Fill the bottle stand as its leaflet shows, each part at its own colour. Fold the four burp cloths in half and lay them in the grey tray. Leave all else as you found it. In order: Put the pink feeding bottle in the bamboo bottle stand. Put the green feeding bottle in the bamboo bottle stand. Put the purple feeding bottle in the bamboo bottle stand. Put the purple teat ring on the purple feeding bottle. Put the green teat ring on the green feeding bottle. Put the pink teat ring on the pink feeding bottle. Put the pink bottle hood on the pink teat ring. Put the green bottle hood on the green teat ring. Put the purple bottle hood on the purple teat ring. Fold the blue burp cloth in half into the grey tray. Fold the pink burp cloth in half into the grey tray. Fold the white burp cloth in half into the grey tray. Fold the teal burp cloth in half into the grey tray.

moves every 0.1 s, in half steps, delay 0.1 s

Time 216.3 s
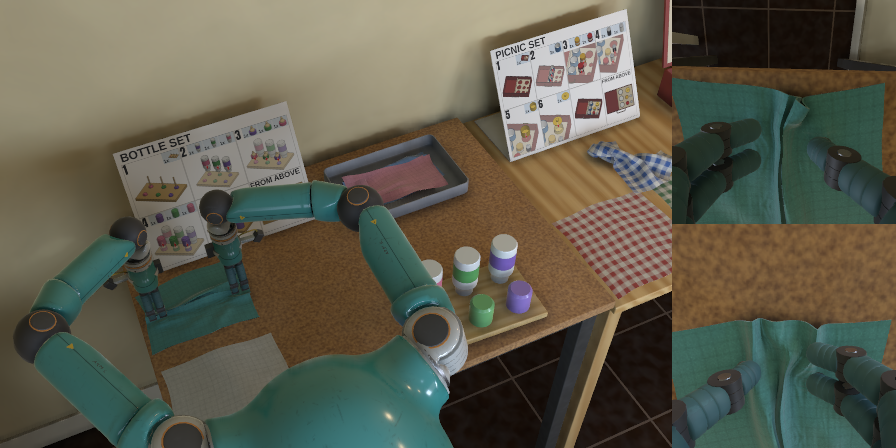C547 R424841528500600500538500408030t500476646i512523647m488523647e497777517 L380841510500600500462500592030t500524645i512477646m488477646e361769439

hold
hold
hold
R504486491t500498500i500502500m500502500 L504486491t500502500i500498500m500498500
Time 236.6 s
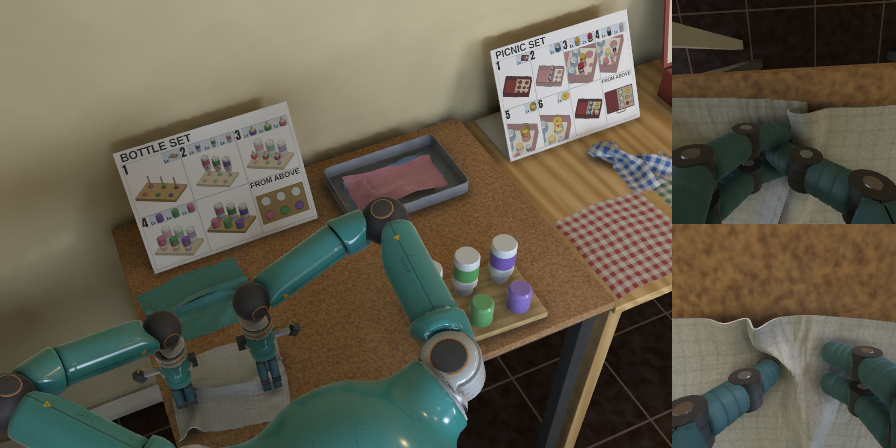C547 R445848471500600499531499405026t500489646i512533647m488532647e509775507 L404849457499600501469499595000t500498640i512496644m488497644e356766406

Rt500505500 Lt500504505m500501502
R498502501500500500500t500506500 L498502501500500500500
Rt500507499i500499500m500499500 Lt500504504m500502501
R500502500t500503499i500498500m500499500 Lt500503502i500501500m500502499
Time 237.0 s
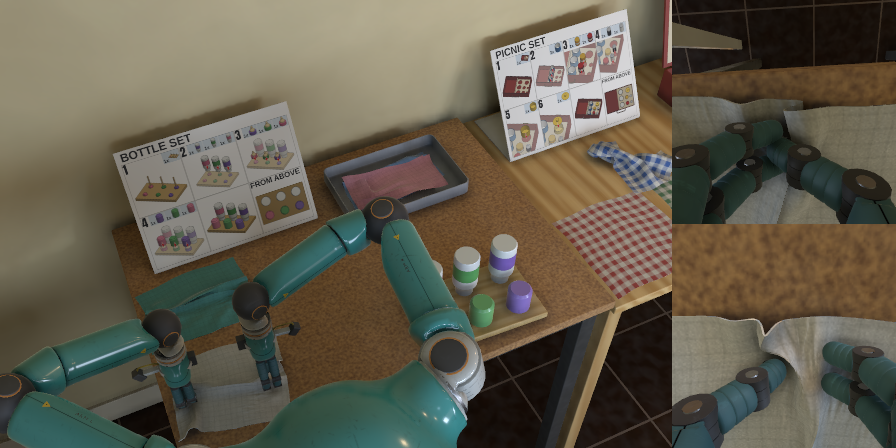C547 R445848471500600499531499405022t500494646i512533647m488533647e509775507 L404848458500600501470499595000t500498643i512490646m488496647e356765406

Rt500504498i500496499m500496499 Lt500491494i500512495m500512494
Ri500496499 Lt500480486i500521490m500521488
Rt500511494i500489498m500489498 Lt500477482i500524487m500524485
Rt500521487i500481495m500481495 Lt500478484i500521488
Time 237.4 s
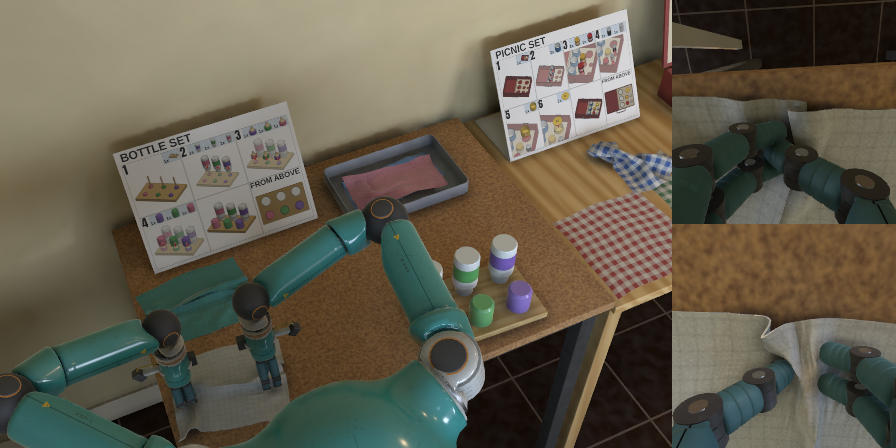C547 R445848471500600499531499405014t500499644i512530646m488530646e509775507 L404849458500600501469499595000t500495641i512494645m488498646e356765406

Rt500526481i500475492m500475492 Li500520489m500523487
Rt500521485i500479493m500479493 Lm500522487
hold
Lt500480485
Ri500479493
Rm500478492
hold
Rt500521484
Ri500478492
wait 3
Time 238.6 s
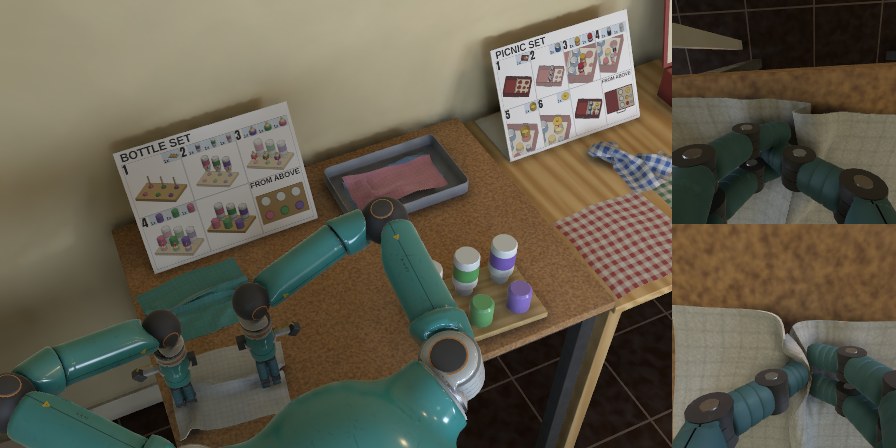C547 R445848471500600499531499405000t500507641i512522645m488522645e509775507 L404849458500600501470499595000t500495641i512496644m488499645e356766406

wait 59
L500494500t500484488i500515492m500518490
L500488500497500499500t500501498i500502498m500503497
L501482502t500522504i500487502m500485501
L501480502t500523504i500482502m500481501
L500482500t500526505m500481502
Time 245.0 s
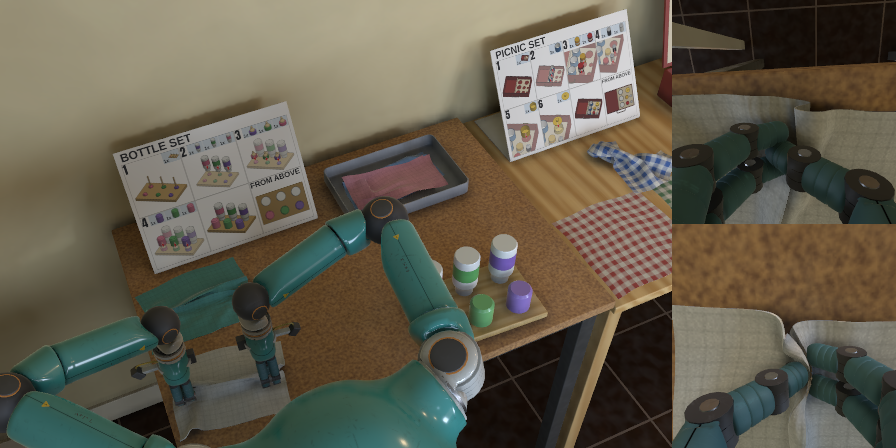C547 R445848471500600499531499405000t500507641i512522645m488522645e509775507 L404846458500600500469500595000t500498640i512494644m488496644e357765405

L501484502i500490501
L502486504t500507501m500494501
L501490506
L502494508
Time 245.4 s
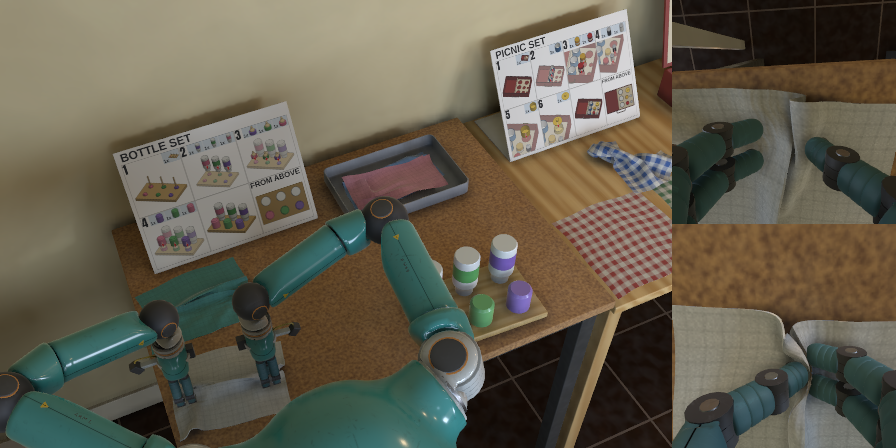C547 R445848471500600499531499405000t500507641i512522645m488522645e509775507 L404843458500600500469500595028t500523645i512478646m488478646e357763405

L503498505
L502500504
hold
L500500500
